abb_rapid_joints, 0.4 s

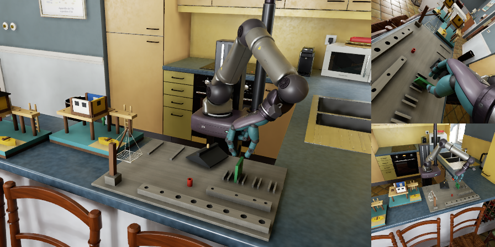R joints -44 39 -10 70 -24 93 127, 515 226 98, 0 -1 -100, 2 -100 1, 22, tips 15 28 124, 24 65 125, 7 65 126, -10 40 66, -21 39 60. Torso joints 643. Base. Camera 1315 393 496, -85 -37 -36, -41 91 3
MoveAbsJ [-44.0,39.3,-10.4,70.1,-23.8,92.8,127.2], vmax, fine, tool0;
g_MoveTo 22.0;
Set_thumb [14.9,28.4,124.3];
Set_index [23.8,65.2,125.4];
Set_middle [6.6,65.4,125.5];
Set_ring [-9.8,40.1,66.0];
Set_little [-21.4,38.9,59.5];
Set_torso [643.0];
Set_base [0.0,0.0,0.0];

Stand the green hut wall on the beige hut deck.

MoveAbsJ [-43.9,39.9,-10.3,69.9,-23.3,92.7,127.6], vmax, fine, tool0;
g_MoveTo 22.3;
Set_thumb [15.0,28.1,124.3];
Set_index [23.8,65.6,125.4];
Set_middle [6.6,65.5,125.5];
Set_ring [-9.9,40.1,65.5];
Set_little [-20.7,39.0,59.1];
Set_base [-0.2,0.0,0.0];
